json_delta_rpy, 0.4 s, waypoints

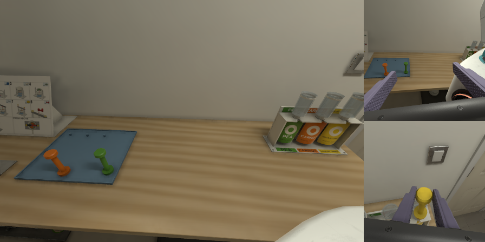R 233 -852 1252, 51 -63 -58, -78 -63 -1, 36. L 150 273 1325, 68 -65 -34, -61 -76 25, 128. Base. Head -29 36. Camera 147 -42 1370, 71 -39 -59, -48 -87 0

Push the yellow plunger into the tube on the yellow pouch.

{"right": {"position": {"x": 4.5, "y": -7.2, "z": -0.1}, "rotation": {"roll": -0.5, "pitch": -0.2, "yaw": -0.5}, "grip": 0.20}, "left": {"position": {"x": -0.3, "y": 0.4, "z": 0.0}}}
